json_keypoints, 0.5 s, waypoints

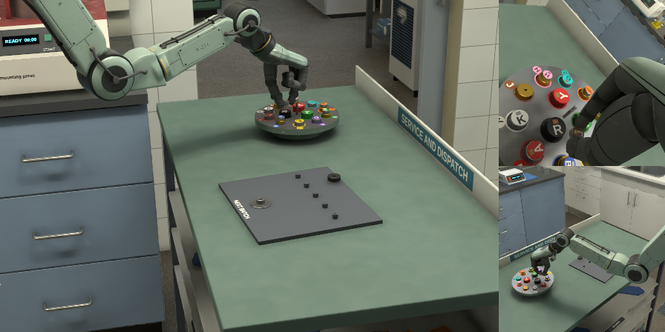R 704 188 979, 4 1 -100, 96 29 5, 3, tips 19 41 148, 21 73 150, 9 54 76, -13 52 68. Base. Camera 75 -1654 1640, 25 88 -39, 96 -29 -3
{"arm": {"points": [699.1, 186.6, 1099.1, 693.3, 184.6, 978.7, 715.6, 191.3, 979.8], "thumb": [19.5, 41.0, 148.3], "index": [21.1, 72.7, 149.6], "middle": [8.6, 54.0, 75.5], "ring": [-13.4, 51.8, 67.7]}, "base": [0.0, 0.0, 0.000]}

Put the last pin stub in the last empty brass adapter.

{"arm": {"points": [712.3, 278.7, 1089.2, 708.4, 277.5, 968.9, 727.4, 283.7, 969.9], "thumb": [20.5, 51.4, 145.4], "index": [22.6, 62.2, 146.5], "middle": [8.5, 53.5, 76.3], "ring": [-13.4, 51.2, 68.0]}}
